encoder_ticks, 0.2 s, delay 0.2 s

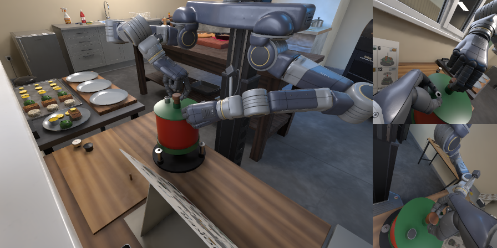R joints 22 97 -81 94 126 -75 -51, 342 37 282, 0 0 -100, -54 84 0, 26, tips 15 26 124, 24 67 125, 6 67 125, -10 41 58, -21 40 52. L joints 92 71 -103 125 115 -37 17, 346 97 243, -23 -83 -50, -96 27 0, 5, tips 16 -31 124, 16 -57 125, 7 -45 63, -10 -43 56, -22 -42 51. Torso joints 594. Base. Camera 741 526 582, -56 -61 -56, -74 67 0
2299,3150,1128,3120,3480,1199,1465,26,15,26,124,24,67,125,6,67,125,-10,41,58,-21,40,52,3092,2861,877,3470,3360,1624,2242,5,16,-31,124,16,-57,125,7,-45,63,-10,-43,56,-22,-42,51,594,0,0,2048

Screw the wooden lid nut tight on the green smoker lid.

2406,3262,1091,3323,3275,1455,2042,11,16,39,120,23,59,123,6,59,122,-10,41,57,-21,40,52,3088,2861,874,3468,3356,1628,2244,0,16,-46,119,18,-43,120,7,-46,63,-10,-43,56,-21,-42,51,594,0,0,2048
